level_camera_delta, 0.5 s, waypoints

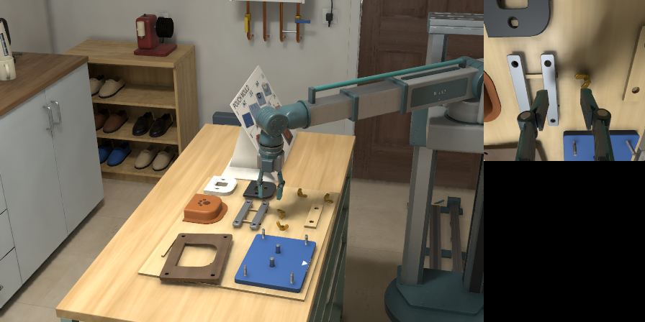R 66 915 1680, -1 100 0, 96 1 -27, 42. Base. Camera 996, -1 43 90, 100 2 0

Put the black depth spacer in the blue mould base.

R503509620500501500500 B500500500
